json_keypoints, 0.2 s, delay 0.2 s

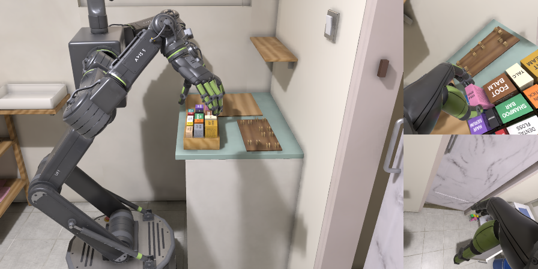R 319 -444 343, -1 0 -100, 79 -62 0, 96, tips 15 -12 123, 21 106 124, 4 106 125, -13 107 122, -28 104 102. L 449 94 145, -4 1 -100, -98 17 4, 45, tips 16 -14 125, 22 -74 125, 5 -74 125, -10 -40 66, -22 -39 60. Base. Camera 187 -1338 708, 13 88 -45, 99 -15 0
{"right": {"points": [319.3, -443.7, 463.1, 272.9, -408.5, 343.2, 364.3, -479.9, 343.1], "thumb": [15.0, -12.0, 123.1], "index": [21.1, 105.6, 124.2], "middle": [4.0, 106.3, 125.3], "ring": [-12.5, 106.7, 121.6], "little": [-28.1, 104.4, 102.2]}, "left": {"points": [453.4, 93.2, 264.8, 416.8, 99.9, 146.2, 480.7, 88.8, 143.6], "thumb": [16.0, -14.0, 125.0], "index": [21.5, -73.8, 125.1], "middle": [4.8, -74.0, 125.1], "ring": [-9.8, -40.0, 66.4], "little": [-21.6, -39.4, 59.9]}, "base": [0.0, 0.0, 0.000]}

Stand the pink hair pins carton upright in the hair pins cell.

{"right": {"points": [319.1, -443.3, 463.1, 272.7, -408.2, 343.2, 364.1, -479.6, 343.0], "thumb": [14.9, -12.0, 123.1]}, "left": {"points": [453.5, 94.3, 229.4, 424.0, 99.4, 110.5, 473.5, 90.9, 108.5], "thumb": [16.2, -21.6, 124.5], "index": [21.3, -68.4, 124.3], "middle": [4.9, -71.0, 124.3], "ring": [-9.9, -40.0, 66.5], "little": [-21.4, -39.4, 60.0]}, "base": [0.0, 0.2, 0.000]}
